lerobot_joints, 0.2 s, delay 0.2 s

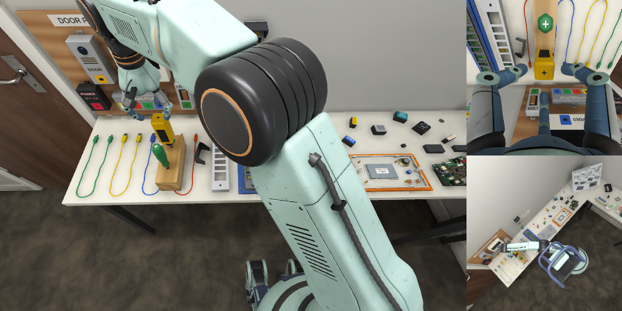R joints -44 38 55 -6 80 -17, 450 422 258, 0 0 -100, 48 87 1, 62, tips 0 -39 147, 34 20 147, -34 19 147. Torso joints 249. Base. Camera 42 209 682, 52 -1 -85, -1 -100 0
{"j1.pos": -43.7, "j2.pos": 38.3, "j3.pos": 54.7, "j4.pos": -6.3, "j5.pos": 80.1, "j6.pos": -16.6, "grip.pos": 44, "thumb_x.pos": 0.0, "thumb_y.pos": -39.0, "thumb_z.pos": 146.6, "index_x.pos": 33.8, "index_y.pos": 19.7, "index_z.pos": 146.6, "middle_x.pos": -33.7, "middle_y.pos": 19.2, "middle_z.pos": 146.9, "t1.pos": 249.2, "forward.pos": 0.0, "left.pos": 0.0, "turn_left.pos": 0.0}

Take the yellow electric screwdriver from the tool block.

{"j1.pos": -43.3, "j2.pos": 38.9, "j3.pos": 60.1, "j4.pos": -6.4, "j5.pos": 74.1, "j6.pos": -16.2, "grip.pos": 44, "thumb_x.pos": 0.0, "thumb_y.pos": -39.3, "thumb_z.pos": 146.8, "index_x.pos": 33.9, "index_y.pos": 19.6, "index_z.pos": 146.5, "middle_x.pos": -33.8, "middle_y.pos": 19.2, "middle_z.pos": 146.9, "t1.pos": 249.2, "forward.pos": 0.0, "left.pos": 0.0, "turn_left.pos": 0.0}
